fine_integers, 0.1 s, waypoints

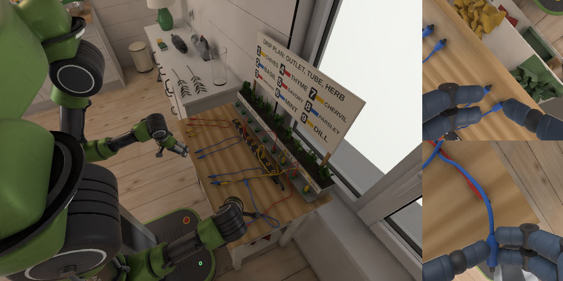R 353 -171 830, 3 -2 -100, -51 -86 0, 4, tips 0 -10 126, 12 10 130, -12 10 130. L 271 209 842, 44 -21 -87, -53 72 -44, 18, tips 0 18 129, 12 -16 130, -12 -17 131. Base. Camera 243 -390 1608, 18 62 -77, 92 -38 -9
35253,-17082,82952,30210,-8198,565,352,0,-1046,12593,1151,1035,12969,-1151,998,12995,27072,20912,84168,-9198,25799,-5073,1760,0,1812,12946,1151,-1641,13045,-1152,-1675,13078,0,0,0

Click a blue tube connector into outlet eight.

38733,-17561,84415,30487,-6487,1428,0,0,214,11772,1152,-174,12287,-1152,-294,12230,27097,20904,84160,-9197,25799,-5075,1729,0,1771,12941,1152,-1663,13058,-1152,-1712,13036,-3,-54,-3
